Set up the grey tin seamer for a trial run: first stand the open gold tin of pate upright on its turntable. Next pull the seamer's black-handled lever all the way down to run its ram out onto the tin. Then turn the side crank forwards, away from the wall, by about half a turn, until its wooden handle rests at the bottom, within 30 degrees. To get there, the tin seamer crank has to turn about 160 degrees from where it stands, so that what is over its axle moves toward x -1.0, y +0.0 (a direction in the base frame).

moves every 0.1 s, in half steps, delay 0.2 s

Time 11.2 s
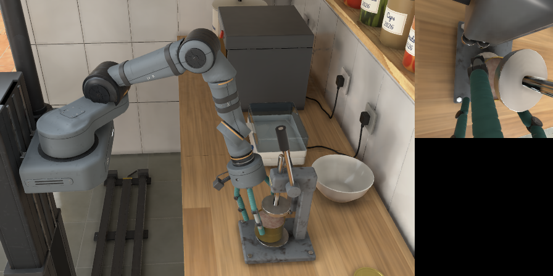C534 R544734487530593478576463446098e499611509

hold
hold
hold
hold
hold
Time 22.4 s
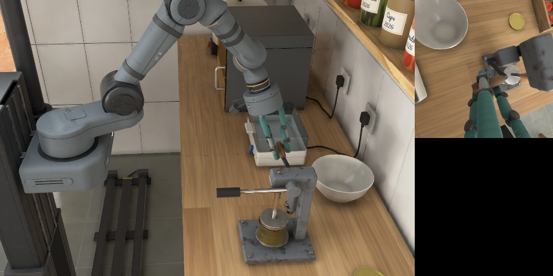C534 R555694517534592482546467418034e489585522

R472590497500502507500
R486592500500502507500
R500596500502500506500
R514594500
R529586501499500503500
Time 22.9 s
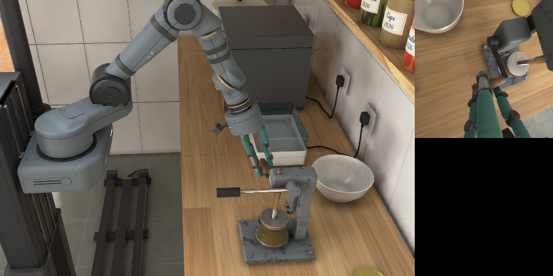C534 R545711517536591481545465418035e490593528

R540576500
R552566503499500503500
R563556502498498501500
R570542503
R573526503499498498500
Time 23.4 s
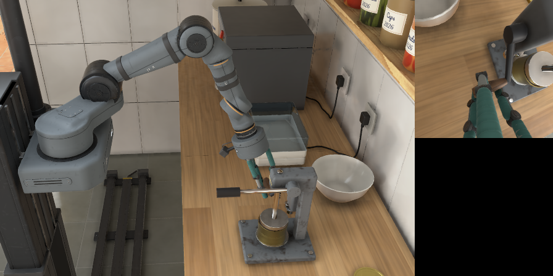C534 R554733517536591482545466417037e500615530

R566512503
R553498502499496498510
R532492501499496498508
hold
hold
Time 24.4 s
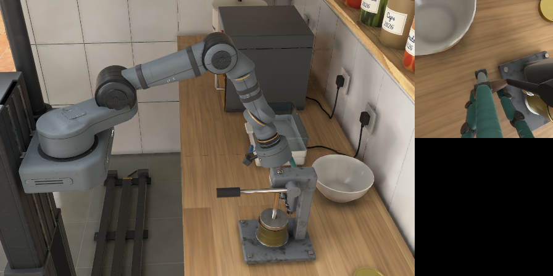C534 R570738518538591482545465418049e511621528

R500498500500500500540
R497490502500500500540
R490476506500500500540
R482456509500500500540
R474442512498500501540
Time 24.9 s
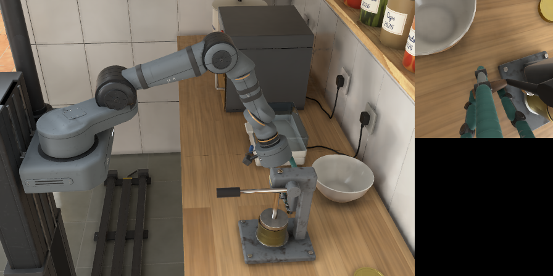C534 R570737518538591482545465418055e510620528

R472432516499500503540
R470426519499500503540
R471422521500500504539
R473424524499502506500
R476426525499500506500
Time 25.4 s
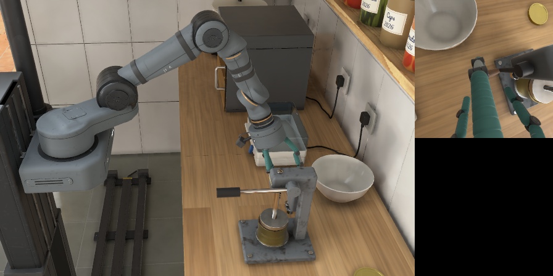C534 R563721522538591482545465418098e503605530

R476434525500500507500
R481450519
R490470514
R494486506
R499496503
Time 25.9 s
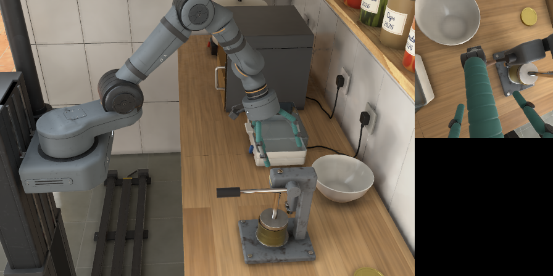C534 R557702528534592482546466418128e494591529

hold
hold
hold
hold
hold
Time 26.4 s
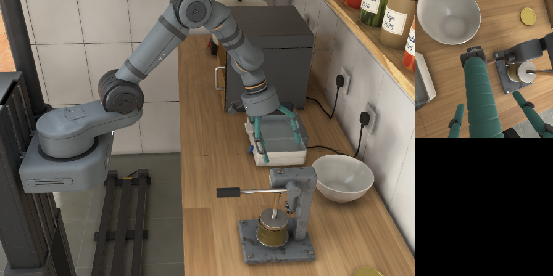C534 R557701529534592482546467418128e493590529

hold
hold
hold
hold
hold
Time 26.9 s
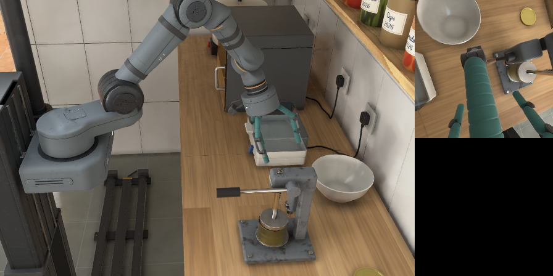C534 R557701529534592482546467418128e493590529

done
